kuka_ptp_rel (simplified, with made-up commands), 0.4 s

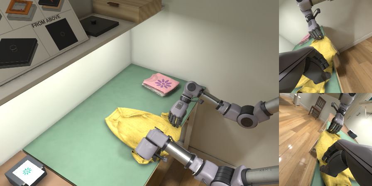R joints 31 -4 77 36 -97 -70, 566 -122 20, 1 6 -100, 17 98 6, 16, tips 15 31 125, 22 62 126, 5 62 126, -12 61 121, -31 61 109. L joints 32 -2 76 38 -97 -71, 568 142 19, 1 -6 -100, -17 98 -6, 15, tips 15 -31 125, 22 -61 126, 5 -62 125, -12 -61 121, -31 -61 109. Torso joints 494. Base. Camera 290 764 938, 41 -68 -61, -85 -52 1

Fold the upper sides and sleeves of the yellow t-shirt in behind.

R: PTP_REL {A1 -0.60, A2 1.27, A3 1.01, A4 2.03, A5 0.03, A6 -0.09}
R: GRIP(21.5)
R: SET_thumb({thumb_x 0.0, thumb_y -1.5, thumb_z -0.2})
R: SET_index({index_x 0.3, index_y 3.7, index_z 0.3})
R: SET_middle({middle_x 0.0, middle_y 3.2, middle_z -0.2})
R: SET_ring({ring_x -0.3, ring_y 2.8, ring_z 0.0})
R: SET_little({little_x -1.0, little_y 2.9, little_z 0.0})
L: PTP_REL {A1 -0.27, A2 1.31, A3 0.44, A4 2.29, A5 -0.11, A6 0.07}
L: GRIP(21.8)
L: SET_thumb({thumb_x -0.1, thumb_y 2.5, thumb_z 0.1})
L: SET_index({index_x 0.4, index_y -3.1, index_z -0.2})
L: SET_middle({middle_x 0.0, middle_y -2.8, middle_z 0.3})
L: SET_ring({ring_x -0.3, ring_y -2.4, ring_z 0.0})
L: SET_little({little_x -1.0, little_y -2.6, little_z -0.1})
